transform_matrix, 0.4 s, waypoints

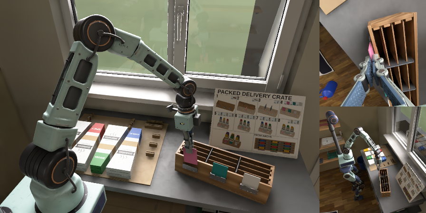R 383 -348 171, -4 -13 -99, 97 -26 0, 2. Base. Camera -342 -384 846, 82 18 -55, 21 -98 -1
matrix: 0.258 0.965 -0.040 0.383 0.956 -0.261 -0.133 -0.348 -0.139 -0.004 -0.990 0.171; gripper: 0.002
base: 0.000 0.000 0.000

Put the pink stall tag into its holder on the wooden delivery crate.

matrix: 0.257 0.966 -0.038 0.385 0.956 -0.260 -0.135 -0.347 -0.140 -0.001 -0.990 0.169; gripper: 0.000
base: -0.001 0.000 -0.001
